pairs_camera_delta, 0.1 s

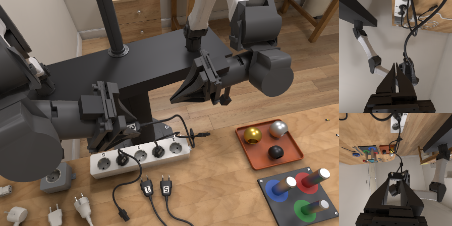R -73 29 406, 81 -1 58, -28 -89 36, 28. L 13 -30 470, -95 32 2, 29 88 -36, 3. Camera 628, -2 -56 -83

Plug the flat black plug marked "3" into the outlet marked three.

R: position x=+0 y=+0 z=+0 grip=-10 | L: position x=-3 y=+4 z=-2 rotation rx=-0.5 ry=+0.1 rz=+0.0
